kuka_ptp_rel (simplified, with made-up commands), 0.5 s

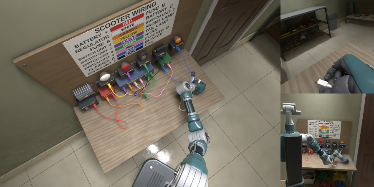R joints -11 37 45 66 -23 -79 147, 140 -795 14, 10 -71 -70, -99 -12 -2, 8, tips 16 30 123, 16 63 124, 6 43 73, -10 40 65, -21 39 59. Torso joints 741. Base. Camera 264 -163 1127, 17 -29 -94, -87 -49 0

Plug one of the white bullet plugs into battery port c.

GRIP(13.8)
SET_thumb({thumb_x -1.0, thumb_y -1.7, thumb_z 0.9})
SET_index({index_x -0.8, index_y 2.9, index_z 1.4})
SET_middle({middle_x 0.2, middle_y 0.1, middle_z 1.7})
SET_ring({ring_x 0.3, ring_y 0.0, ring_z 1.0})
